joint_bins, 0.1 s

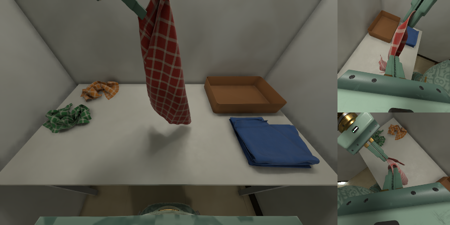R joints 128 17 -72 64 148 -109 29, 523 -12 566, 24 54 -81, 91 -41 -1, 2. L joints 123 36 -81 82 153 -86 0, 523 69 508, 15 -72 -68, -98 -20 -1, 2. Torso joints 320. Base. Head 0 49. Camera 152 0 553, 66 0 -75, 0 -100 0

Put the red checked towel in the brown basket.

128 128 128 127 129 127 128 2 128 128 128 128 128 128 128 11 128 128 128 128 128 128
